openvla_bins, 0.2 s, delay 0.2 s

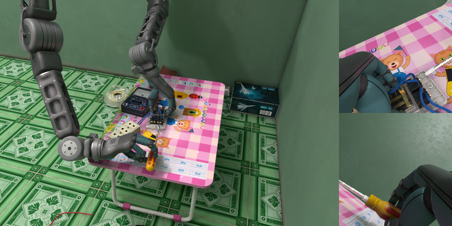R -58 129 792, 79 52 32, 61 -65 -46, 21, tips 15 29 125, 23 65 125, 6 65 125, -10 43 56. L -39 -3 990, -22 87 44, -96 -27 4, 35, tips 15 -22 124, 21 -71 125, 4 -71 125, -12 -70 121. Base. Camera 924, 3 -79 -61

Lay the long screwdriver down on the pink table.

137 128 127 133 120 145 17 128 128 128 128 128 128 128 128 128 128 128 128 128 128 128 128 128 128 52 128 128 128 128 128 128 128 128 128 128 128 128 128 128 128
